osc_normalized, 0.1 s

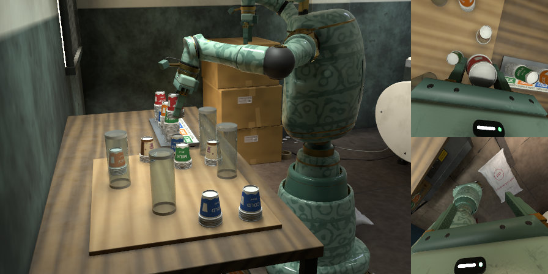R 350 -263 327, 0 0 -100, 0 -100 0, 110. L 461 476 175, 30 16 -94, 45 -89 -1, 55. Base. Camera 22 1720 519, 25 -92 -31, -97 -26 -2

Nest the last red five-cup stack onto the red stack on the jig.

[0.000, 0.000, 0.000, 0.000, 0.000, 0.000, -1.00, 0.073, -0.135, 0.015, 0.003, 0.004, -0.084, 0.04, 0.000, 0.000, 0.000]
